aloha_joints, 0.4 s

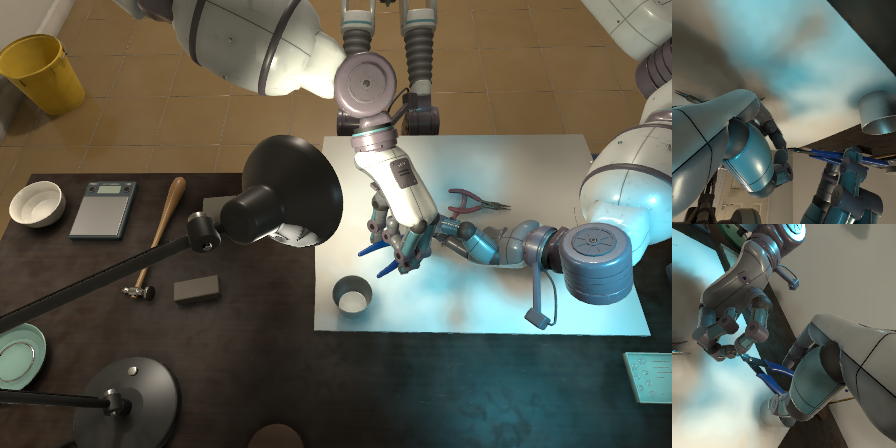R joints 147 36 -117 114 -133 52 -122, 792 -34 121, 31 -17 -94, 79 59 15, 30, tips 22 22 153, 22 90 155, 9 54 86. L joints 107 37 -73 78 133 -92 116, 732 26 105, -43 -90 7, 37 -10 93, 0, tips 24 -48 133, 27 -69 134, 9 -54 85. Torso joints 274. Camera 1100 -86 741, -50 -5 -87, -3 100 -5
[1.860, 0.641, -1.269, 1.357, 2.330, -1.614, 2.021, 0.00, 0.024, -0.048, 0.133, 0.027, -0.069, 0.134, 0.009, -0.054, 0.085, 2.573, 0.632, -2.044, 1.998, -2.315, 0.905, -2.126, 0.25, 0.022, 0.022, 0.153, 0.022, 0.090, 0.155, 0.009, 0.054, 0.086, 0.274]

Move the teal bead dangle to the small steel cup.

[1.860, 0.641, -1.269, 1.357, 2.330, -1.614, 2.021, 0.00, 0.024, -0.049, 0.132, 0.027, -0.068, 0.134, 0.009, -0.054, 0.085, 2.574, 0.632, -2.043, 1.998, -2.313, 0.905, -2.127, 0.12, 0.021, 0.027, 0.153, 0.022, 0.085, 0.154, 0.009, 0.054, 0.085, 0.274]
